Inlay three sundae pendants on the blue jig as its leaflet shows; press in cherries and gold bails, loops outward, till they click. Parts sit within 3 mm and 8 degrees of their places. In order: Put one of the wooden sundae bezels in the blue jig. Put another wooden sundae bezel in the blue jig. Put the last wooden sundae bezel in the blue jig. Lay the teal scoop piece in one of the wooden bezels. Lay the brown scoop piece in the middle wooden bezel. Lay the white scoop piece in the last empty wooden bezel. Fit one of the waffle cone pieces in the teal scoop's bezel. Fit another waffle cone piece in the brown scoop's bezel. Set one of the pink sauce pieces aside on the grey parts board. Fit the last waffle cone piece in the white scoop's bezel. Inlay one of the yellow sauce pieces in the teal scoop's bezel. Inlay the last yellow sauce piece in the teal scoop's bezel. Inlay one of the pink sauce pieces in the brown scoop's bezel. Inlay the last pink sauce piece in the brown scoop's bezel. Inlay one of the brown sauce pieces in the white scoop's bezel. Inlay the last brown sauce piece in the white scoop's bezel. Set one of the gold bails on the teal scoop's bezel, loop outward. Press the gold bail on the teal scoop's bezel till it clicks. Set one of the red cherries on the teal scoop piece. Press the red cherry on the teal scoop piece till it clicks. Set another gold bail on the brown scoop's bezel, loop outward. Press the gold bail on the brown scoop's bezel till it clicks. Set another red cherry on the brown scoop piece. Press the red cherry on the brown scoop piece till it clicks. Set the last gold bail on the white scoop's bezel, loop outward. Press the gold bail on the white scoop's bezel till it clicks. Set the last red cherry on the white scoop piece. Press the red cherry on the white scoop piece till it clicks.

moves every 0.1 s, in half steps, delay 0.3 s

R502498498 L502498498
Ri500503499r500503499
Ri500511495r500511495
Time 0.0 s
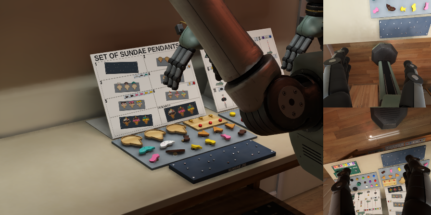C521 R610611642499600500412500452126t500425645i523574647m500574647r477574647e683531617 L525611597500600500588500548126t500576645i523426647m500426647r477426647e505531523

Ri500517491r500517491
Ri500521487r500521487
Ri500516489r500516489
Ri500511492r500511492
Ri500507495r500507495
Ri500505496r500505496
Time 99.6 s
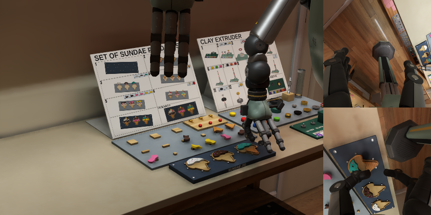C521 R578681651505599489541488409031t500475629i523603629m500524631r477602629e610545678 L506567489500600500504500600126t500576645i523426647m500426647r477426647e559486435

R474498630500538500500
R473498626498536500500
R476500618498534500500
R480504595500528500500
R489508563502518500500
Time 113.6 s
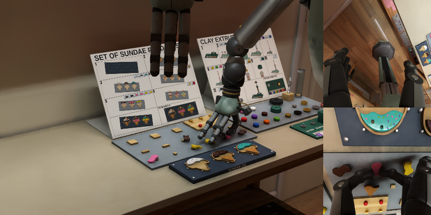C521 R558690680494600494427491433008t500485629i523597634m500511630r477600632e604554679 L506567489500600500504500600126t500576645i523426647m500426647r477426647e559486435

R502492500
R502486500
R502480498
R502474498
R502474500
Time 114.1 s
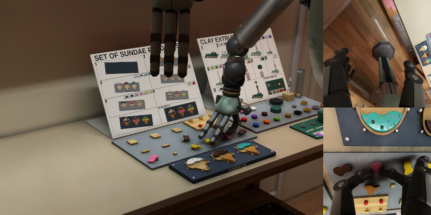C521 R558689680494600494427491433008t500485629i523595636m500511631r477600632e604554679 L506567489500600500504500600126t500576645i523426647m500426647r477426647e559486435

R502476498
hold
hold
R502498498
hold
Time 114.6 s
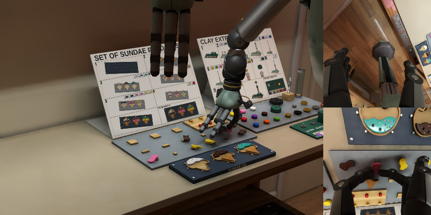C521 R558683680494600494427491433008t500485629i523595636m500511631r477600632e607550678 L506567489500600500504500600126t500576645i523426647m500426647r477426647e559486435

R502496498
R502492498
R496488501
R481486505
R460488513
R425494525
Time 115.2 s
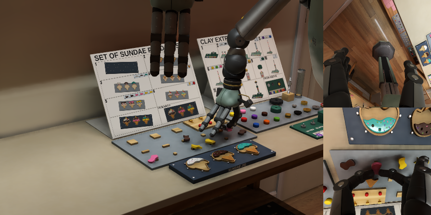C521 R558682680494600494427491433008t500485629i523595636m500511631r477600632e607549678 L506567489500600500504500600126t500576645i523426647m500426647r477426647e559486435

R396498534502500500500
R385500538502502500500
R381498539502502502500e419564488
R392500535
R402502531
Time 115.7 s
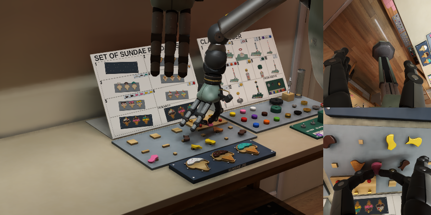C521 R535681687494600494426491433008t500485629i523595636m500511631r477600632e596561678 L506567489500600500504500600126t500576645i523426647m500426647r477426647e559486435

R444514518
R471518509
R494516503
R502512500
hold
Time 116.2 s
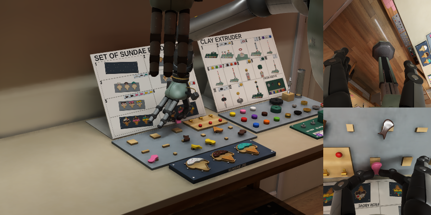C521 R514684694493600495426491433008t500485629i523595636m500511631r477600632e578573672 L505567489500600500504500600126t500576645i523426647m500426647r477426647e559486434

hold
hold
R502504498502502502500
R502512498
R502512500
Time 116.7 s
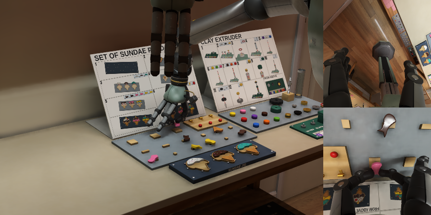C521 R514686694493600495426492433008t500485629i523595636m500511631r477600632e577574672 L506567489500600500504500600126t500576645i523426647m500426647r477426647e559486434

R502510500
R502508498
R501504496
R502500498
hold
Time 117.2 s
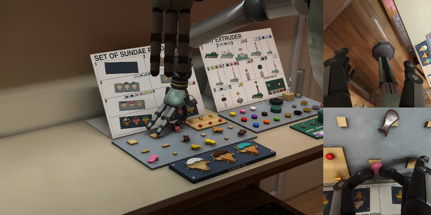C521 R514689694493600496425492434008t500485629i523595636m500511631r477600632e577576671 L506567489500600500504500600126t500576645i523426647m500426647r477426647e559486434

hold
Ri500502498m500499500
Rt500501500i500501500m500499500
Rt500499500m500501500
hold
Rt500498500i500500501m500502500
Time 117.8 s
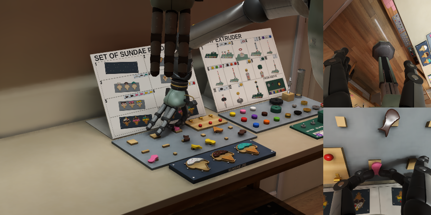C521 R514690694492600496425492434008t500485629i523594636m500511630r477600632e577576671 L506567489500600500504500600126t500576645i523426647m500426647r477426647e559486434

Rt500498500i500498502m500502500
Rt500497500i500501500m500504500
Rt500499500i500505496m500504500r500502499
Ri500506495r500502498
Rr500502498
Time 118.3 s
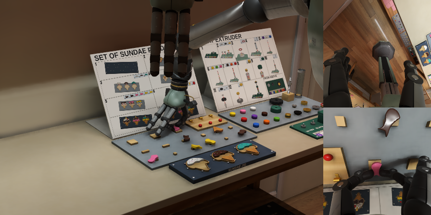C521 R514690694493600496425492434012t500483629i523594636m500513630r477600632e576576671 L506567489500600500504500600126t500576645i523426647m500426647r477426647e559486434

R502494498i500504496r500502498
R502488498i500504496r500503497
R502480498r500504496
R502478498i500503498
R502474498500502500500t500497500m500504500r500503498
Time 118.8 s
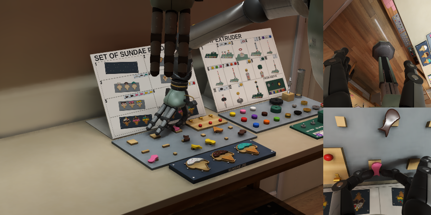C521 R514689694493600496425492434016t500482629i523599633m500516631r477600632e577575671 L506567489500600500504500600126t500576645i523426647m500426647r477426647e559486434

R504468499500504500500t500493500i500504496m500507500
R512470498500514500500t500490500m500509500r500503497
R524478498498532500500t500492501i500502498r500501499
R538488497498554500500t500495500r500501499
R548492498498574502500
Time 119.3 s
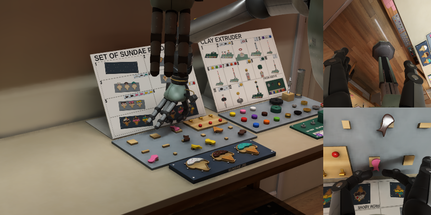C521 R514683694492600496424492436024t500479629i523601630m500520631r477601630e580571673 L506567489500600500504500600126t500576645i523426647m500426647r477426647e559486434

R556496496500584502500
R562498497500592502500
R562498497498594502500
R560498498499596504500
R560498496501594504500
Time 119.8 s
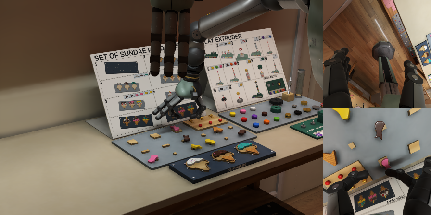C521 R526681694490599501401490492035t500472629i523603629m500526631r477603629e593564677 L506567489500600500504500600126t500576645i523426647m500426647r477426647e559486434

R560498498500594502500
R557498498500590502500
R554498497502586502500
R546500496502570502500
R532506499500548500500
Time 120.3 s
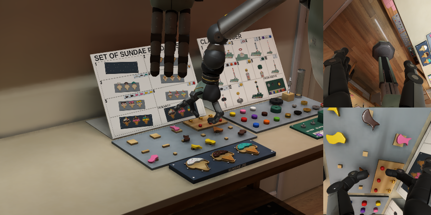C521 R542681694491599510431487571036t500472629i523603629m500526631r477603629e602555679 L506567489500600500504500600126t500576645i523426647m500426647r477426647e559486434

R518510499500528500500
R508510499500512500500
R504506499
R502502498
hold
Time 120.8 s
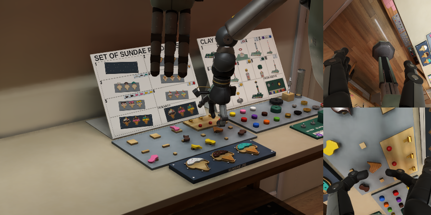C521 R551683694496599514473486595036t500472629i523603629m500526631r477603629e603554679 L506567489500600500504500600126t500576645i523426647m500426647r477426647e559486435

hold
hold
R498512502
R496526503
R500526500
R502518500
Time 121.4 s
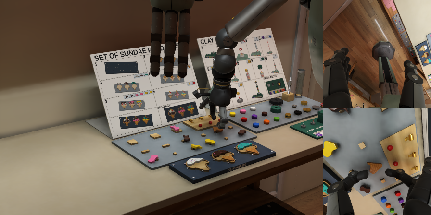C521 R551684695496599514473486595036t500472629i523603629m500526631r477603629e602556679 L506567489500600500504500600126t500576645i523426647m500426647r477426647e559486435

R502510500502500502500
R501504496
hold
hold
R502498500t500503500m500498500
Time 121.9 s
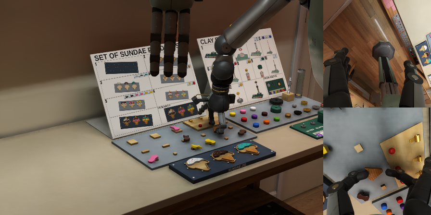C521 R550689695496599514473486595036t500472629i523603629m500526631r477603629e600559678 L506567489500600500504500600126t500576645i523426647m500426647r477426647e559486435

Rt500507500m500495500
Rt500506500
Rm500495500
Rt500499500m500499500
Rt500498500i500498502m500498499r500498502
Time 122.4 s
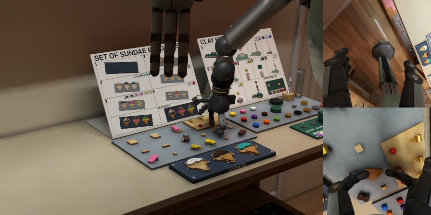C521 R550690695496599514473485595029t500476629i523603629m500523631r477603629e600559678 L506567489500600500504500600126t500576645i523426647m500426647r477426647e559486435

Ri500496504r500496504
Rt500500499i500495504m500497499r500495504
Rr500497502
Rt500501500r500499501
Ri500498501r500498501
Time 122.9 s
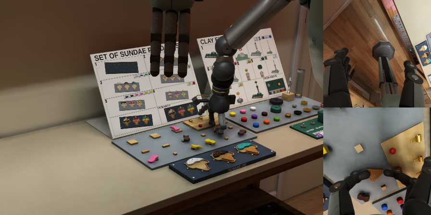C521 R551690695496599514473485595028t500476629i523601631m500521630r477601631e600559678 L506567489500600500504500600126t500576645i523426647m500426647r477426647e559486435

hold
R502492498i500499501
R502488498
R502480500
R502474498
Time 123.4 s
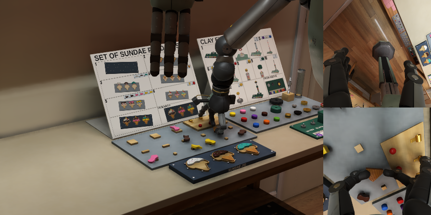C521 R551690695496599514473485595027t500476629i523596634m500521631r477596634e601559678 L506567489500600500504500600126t500576645i523426647m500426647r477426647e559486435

R502474498
R502476498
R502484498
hold
R502498500
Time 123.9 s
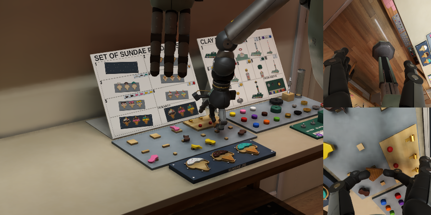C521 R550684695496599514473485595027t500476629i523596634m500521631r477596634e602555679 L506567489500600500504500600126t500576645i523426647m500426647r477426647e559486434

hold
hold
R502492498
R502488498500498500500
R501486492500490500500
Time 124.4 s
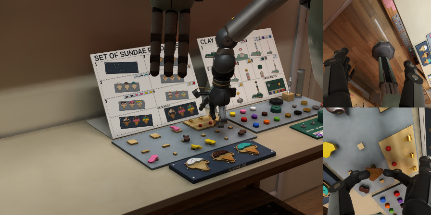C521 R550683695496599514473485595027t500476629i523596634m500521631r477596634e603554679 L506567489500600500504500600126t500576645i523426647m500426647r477426647e559486435

R499490482498480500500
R496494466498460498500
R494496452498442498500
R491496439498426498500
R488496431496416499500
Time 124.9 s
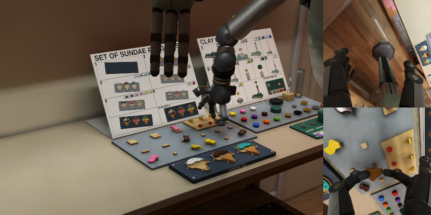C521 R550681693495599513466486593027t500476629i523596634m500521631r477596634e604553679 L506567489500600500504500600126t500576645i523426647m500426647r477426647e559486434

R487498427495410497500
R490498429497410496500
R488498429497410496500
R488498429499410494500
R487498427499410494500
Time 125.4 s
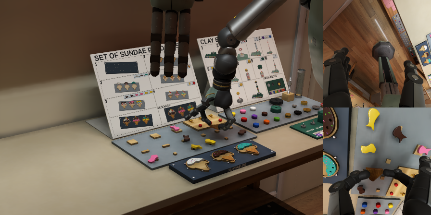C521 R547681677491599505414490549027t500476629i523596634m500521631r477596634e604552679 L506567489500600500504500600126t500576645i523426647m500426647r477426647e559486435

R487498427499408496500
R487498427501410496500
R488498429504412497500
R488498429504410497500e462536492
R487498427504410497500
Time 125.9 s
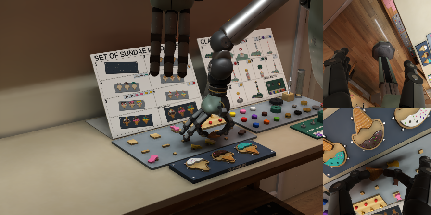C521 R544681657495600498406494466027t500476629i523596634m500520631r477596634e600558678 L506567489500600500504500600126t500576645i523426647m500426647r477426647e559486435

R485498427504410497500
R490500429504412497500
R488498429504412499500
R490498431506414501500
R492504441504428501500
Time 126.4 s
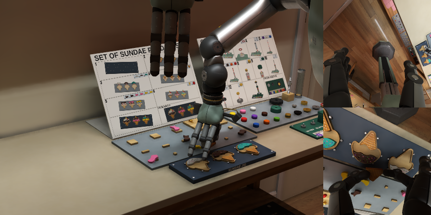C521 R540681638500600499463499407027t500476629i523596634m500520631r477596634e590569676 L506567489500600500504500600126t500576645i523426647m500426647r477426647e559486434

R494512452504444499500
R497520468502462500500
R497524482500478502500
R501520494
R504514497500498500500
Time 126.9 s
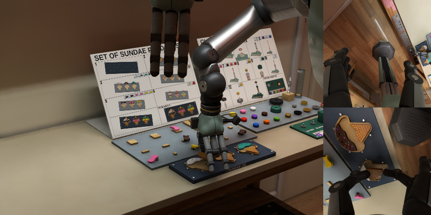C521 R537683620500600503537503407027t500476629i523596634m500520631r477596634e579581670 L506567489500600500504500600126t500576645i523426647m500426647r477426647e559486434

R502506500
hold
hold
R500502498
R500504498
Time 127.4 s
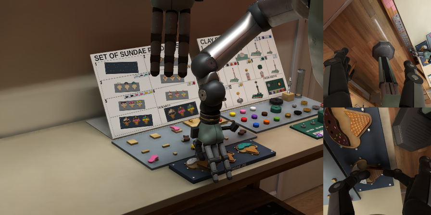C521 R537687619499600503543503410027t500476629i523596634m500520631r477596634e578582669 L506567489500600500504500600126t500576645i523426647m500426647r477426647e559486434

R502504500
R502504500
R502504500
R500504498
hold
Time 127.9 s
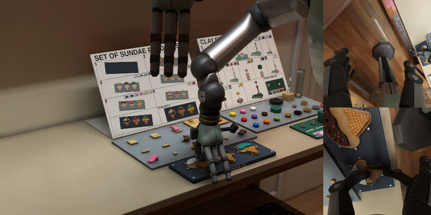C521 R537689619499600503543503410027t500476629i523596634m500520631r477596634e578583669 L506567489500600500504500600126t500576645i523426647m500426647r477426647e559486434

hold
hold
Rm500499500
Rt500501500m500500501
Rt500499500m500501500
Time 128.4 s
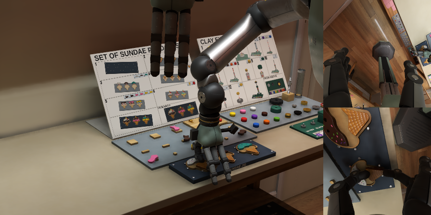C521 R537689619499600503543503410027t500475629i523596634m500520630r477596634e578583669 L506567489500600500504500600126t500576645i523426647m500426647r477426647e559486434

hold
Rt500498500m500501500
Rt500498500m500502500
Rt500497500
Rt500498500m500502500
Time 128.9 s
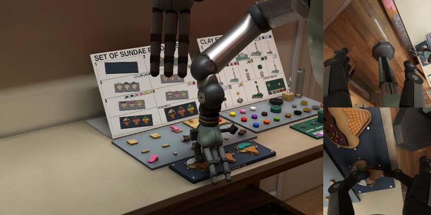C521 R537689619499600503543503410029t500474629i523596634m500521629r477596634e578583669 L506567489500600500504500600126t500576645i523426647m500426647r477426647e559486434

Rt500499500
hold
R502498500496502501500
R498498502489502498500
R500500502489500496500
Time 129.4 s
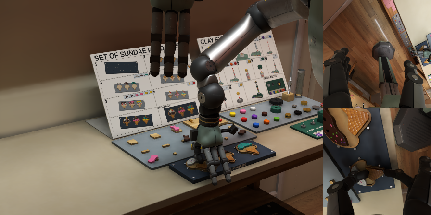C521 R537689619499600503543503410033t500472629i523596634m500523630r477596634e578583669 L506567489500600500504500600126t500576645i523426647m500426647r477426647e559486434

R503500495
R505498493
R503494495
R502486498
R502478498t500501500i500503498m500501500r500503498
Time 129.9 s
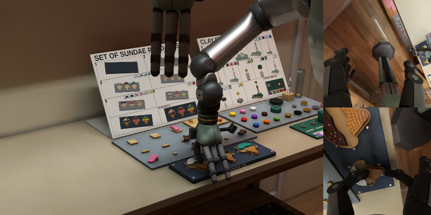C521 R537689618501600498542498409033t500472629i523596634m500523630r477596634e579582670 L506567489500600500504500600126t500576645i523426647m500426647r477426647e559486434

R504476497i500505496m500501501r500505497
R502478500i500505496m500501501r500505496
R502484500r500503497
R502492500i500502498
Ri500501499r500502499
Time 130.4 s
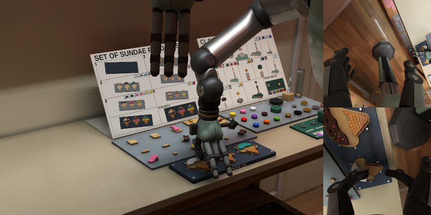C521 R537685618501600497542497409034t500473629i523599632m500524630r477600631e580581670 L506567489500600500504500600126t500576645i523426647m500426647r477426647e559486434

hold
hold
R502494498
R502488500m500501500
R501486506500492500500
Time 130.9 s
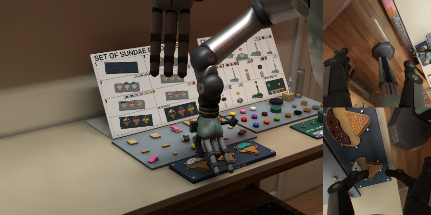C521 R537684618501600497542497409034t500473629i523602629m500525630r477603629e580580671 L506567489500600500504500600126t500576645i523426647m500426647r477426647e559486434

R500488514500480500500
R499492529500462500500
R496496545500444500500
R494498560498428500500
R495498566498418500500
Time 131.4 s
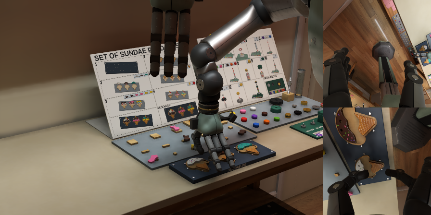C521 R536681622501600497556497417034t500473629i523602629m500525631r477603629e581577672 L506567489500600500504500600126t500576645i523426647m500426647r477426647e559486434

R496498572500410500500
R494498572500410500500
R494498572498410500500
R494498570498410500500e505480505
R494500560500420500500
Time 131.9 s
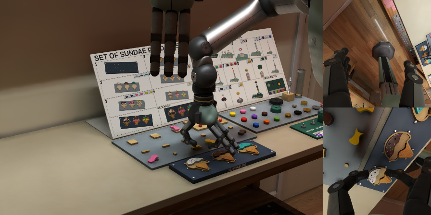C521 R534681640504600499598496478034t500473629i523602629m500525631r477603629e586571675 L506567489500600500504500600126t500576645i523426647m500426647r477426647e559486434

R495500554500432500500
R498506537500452500500
R500512522500470500500
R501514508502486500500
R502510502
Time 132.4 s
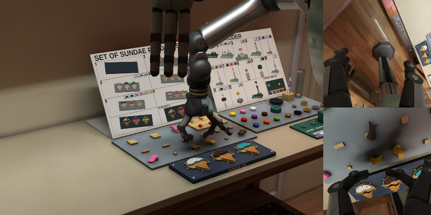C521 R532682656505600500590496544035t500473629i523602629m500525631r477602629e587568676 L506567489500600500504500600126t500576645i523426647m500426647r477426647e559486434

R502504498
R502500498
hold
hold
R500512498498500500500
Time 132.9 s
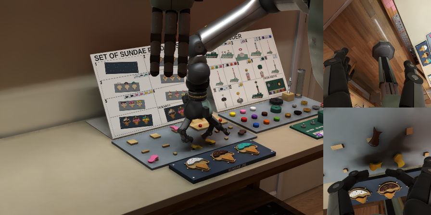C521 R532684657505600501587495550035t500473629i523602629m500525631r477602629e586569675 L506567489500600500504500600126t500576645i523426647m500426647r477426647e559486434

R498526498496502501500
R498526498
R500518498
R502510498
R504504497
hold
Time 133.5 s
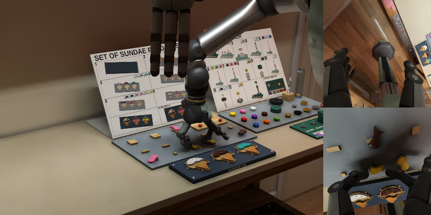C521 R532689657505600499587496549035t500473629i523602629m500525631r477602629e585572674 L506567489500600500504500600126t500576645i523426647m500426647r477426647e559486434

hold
Rt500502500m500498500
R500498500t500505500m500495500
Rt500505500
R502498498m500495500
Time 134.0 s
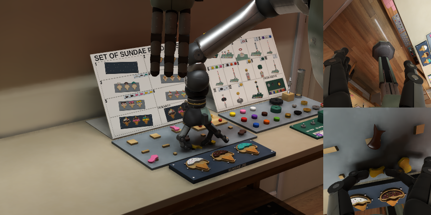C521 R532691657505600500587496549034t500473629i523602629m500525631r477602629e584572674 L506567489500600500504500600126t500576645i523426647m500426647r477426647e559486434

Rt500499500m500499500
Ri500498502m500499499r500498502
Rt500499499i500497503r500497502
Rt500501499m500498499
Rr500498502
